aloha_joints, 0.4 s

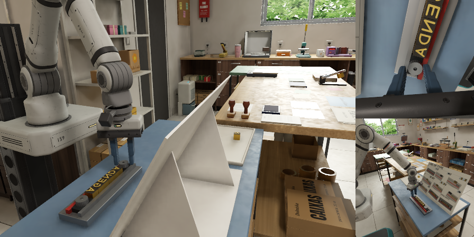R joints 14 31 113 0 36 49, 531 -119 48, 0 0 -100, -89 -46 0, 30. Torso joints 492. Base. Camera 956 -589 364, -45 83 -31, 88 47 -3
[0.248, 0.535, 1.975, 0.004, 0.630, 0.847, 0.27, 0.492, 0.000, 0.000, 0.000]

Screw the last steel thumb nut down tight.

[0.249, 0.536, 1.976, 0.004, 0.629, 0.733, 0.21, 0.492, 0.000, 0.000, 0.000]
